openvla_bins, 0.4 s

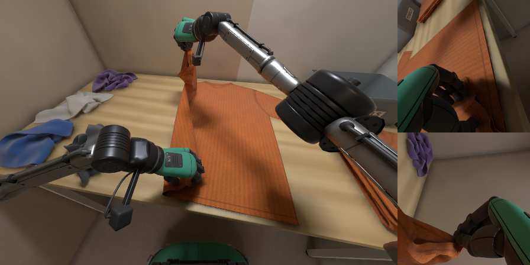R -52 -354 553, 0 -15 99, -92 -39 -6, 0, tips 15 48 123, 22 52 126, 2 50 127, -12 47 122, -28 49 109. L -40 135 387, -1 55 84, -99 10 -7, 34, tips 15 -22 124, 21 -71 125, 4 -71 125, -12 -72 122, -28 -74 109. Base. Head 0 34. Camera 400, 0 -67 -74

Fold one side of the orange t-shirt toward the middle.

128 128 128 128 128 128 0 128 128 128 128 128 128 128 128 128 128 128 128 128 128 128 128 128 128 128 128 128 25 129 109 123 127 137 126 128 133 127 128 132 128 128 132 128 128 128 128 128 128
